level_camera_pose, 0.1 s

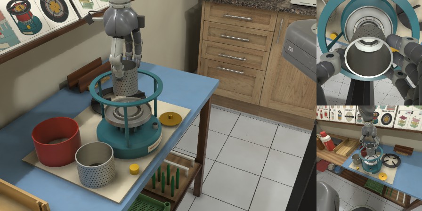R -102 428 857, 0 100 0, 18 0 98, 73, tips 0 -50 176, 30 35 178, 0 47 178, -30 35 178. Base. Camera 716, 0 56 83, 100 0 0
R474607464500600500518500598073t500500500i500500500m500500500r500500500 B500500500

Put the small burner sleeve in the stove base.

R475608464500600500518500598058t500513499i500493499m500494500r500493499
